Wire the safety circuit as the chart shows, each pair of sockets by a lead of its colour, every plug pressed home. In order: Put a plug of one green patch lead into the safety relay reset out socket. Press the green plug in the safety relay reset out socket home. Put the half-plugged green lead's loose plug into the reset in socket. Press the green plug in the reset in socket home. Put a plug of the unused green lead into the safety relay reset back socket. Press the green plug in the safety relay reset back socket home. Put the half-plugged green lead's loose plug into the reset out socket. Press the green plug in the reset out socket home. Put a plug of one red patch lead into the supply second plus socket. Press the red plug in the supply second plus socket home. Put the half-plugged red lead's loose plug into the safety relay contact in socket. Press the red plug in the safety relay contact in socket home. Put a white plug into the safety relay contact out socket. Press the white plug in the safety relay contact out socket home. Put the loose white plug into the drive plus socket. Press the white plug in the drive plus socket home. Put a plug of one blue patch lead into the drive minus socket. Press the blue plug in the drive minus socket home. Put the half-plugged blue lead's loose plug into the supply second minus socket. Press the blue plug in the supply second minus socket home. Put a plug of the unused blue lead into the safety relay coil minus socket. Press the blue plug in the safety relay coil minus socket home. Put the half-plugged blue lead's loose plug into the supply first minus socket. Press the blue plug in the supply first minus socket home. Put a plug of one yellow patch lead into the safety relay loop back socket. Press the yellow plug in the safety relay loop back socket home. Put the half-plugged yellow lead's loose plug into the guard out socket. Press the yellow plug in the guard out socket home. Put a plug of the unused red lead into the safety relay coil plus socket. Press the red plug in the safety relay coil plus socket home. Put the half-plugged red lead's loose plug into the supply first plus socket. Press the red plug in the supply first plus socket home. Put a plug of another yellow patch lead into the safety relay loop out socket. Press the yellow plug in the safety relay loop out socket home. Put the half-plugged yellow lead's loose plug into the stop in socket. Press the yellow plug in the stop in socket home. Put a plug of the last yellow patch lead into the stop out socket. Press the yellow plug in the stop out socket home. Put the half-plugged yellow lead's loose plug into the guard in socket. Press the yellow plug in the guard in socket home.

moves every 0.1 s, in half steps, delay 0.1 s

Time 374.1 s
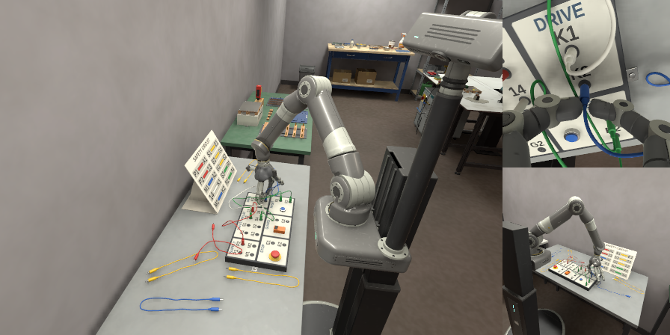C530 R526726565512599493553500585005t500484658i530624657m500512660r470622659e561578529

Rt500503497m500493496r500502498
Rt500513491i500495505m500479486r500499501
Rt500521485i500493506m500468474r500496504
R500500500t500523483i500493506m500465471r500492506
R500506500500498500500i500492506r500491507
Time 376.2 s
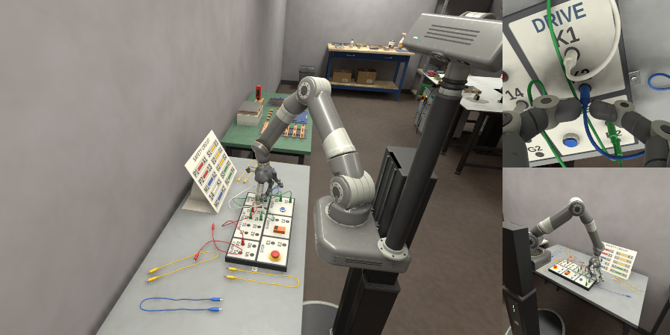C530 R526727565511599494552499585012t500481657i530619662m500516659r470619662e562580529

R507432523509512510500t500499500m500501500r500503497
R516442547516520516500i500505496r500503497
R519458568519522519500r500503497
R521474577521524520500r500503497
R522484579521524520500i500504496r500503497e535494503
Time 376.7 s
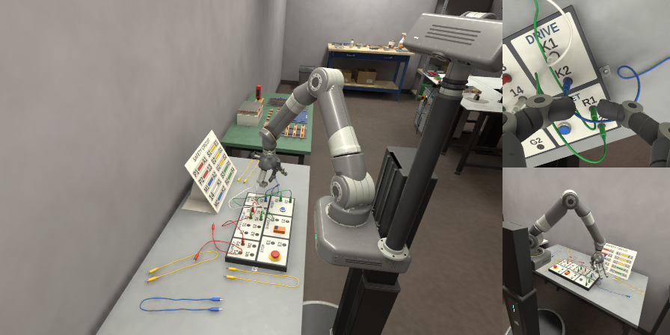C530 R528712574501600504563497578023t500476658i530621660m500522660r470619662e570569521

R521490581521522518500r500503497e529498508
R521494583524522516500r500503497e515502507
R521500583527524515500i500504496r500503497e502506507
R521504583527524513500
R521508583527522513500i500503497r500505496
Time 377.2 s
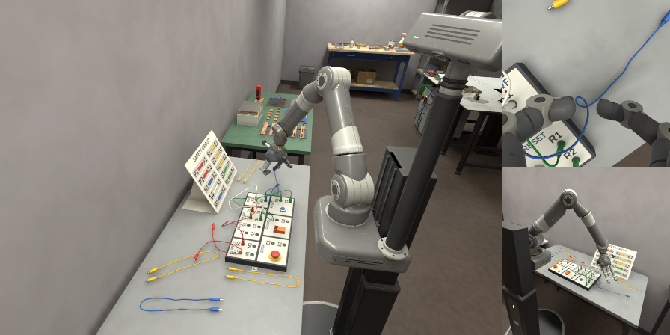C530 R534709598488596526579494561022t500476658i530622660m500522660r470616664e576569523

R519512582528522511500
R519516582528524510500
R518524580531524508500r500505496
R518530580532522506500i500503497r500505496
R516536579530522504500
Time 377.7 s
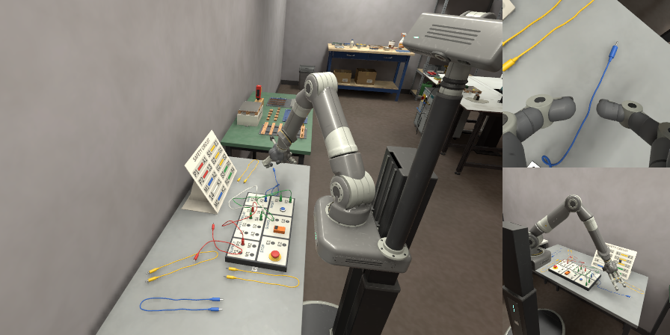C530 R539713621487584552591490539022t500476658i530621661m500522660r470621660e564576527

R515544575530522504500
R513552561531520502500i500503497
R509558547529520501500r500502498
R503554528523516499500i500503497
R501544511518510498500i500503497
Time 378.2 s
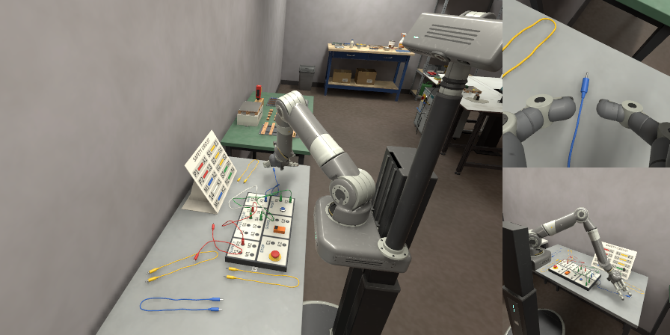C530 R544725641496567574598487517022t500476658i530619662m500522660r470623659e539599532

R499524502511506497500i500503497r500503497
R499508497i500503497
hold
Ri500505496
R499504502i500506495
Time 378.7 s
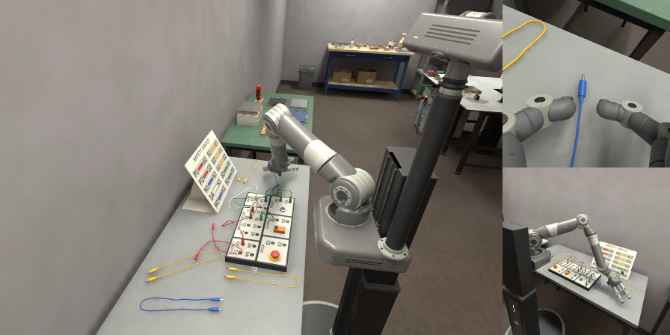C530 R544731642500561579598485511022t500476658i530615665m500522660r470623659e530609530

R497516514500502500500e492524504
R497528527i500505496e492538510
R497534528500502500500i500505496
R500528525502504501500i500505496
R500522519i500503497
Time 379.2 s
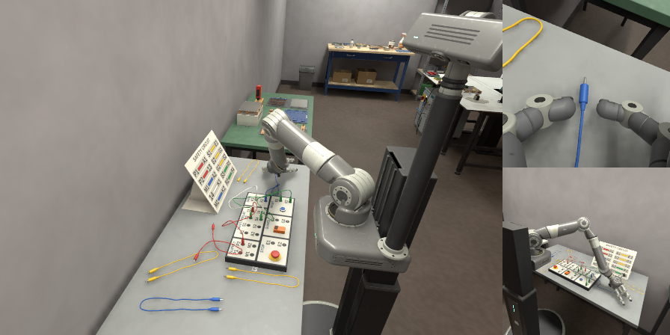C530 R543736647502561579598485510022t500476658i530621660m500522660r470623659e529616533

R499518515500502500500
R502514507
R501506503500502500500i500501499
R501506498
hold
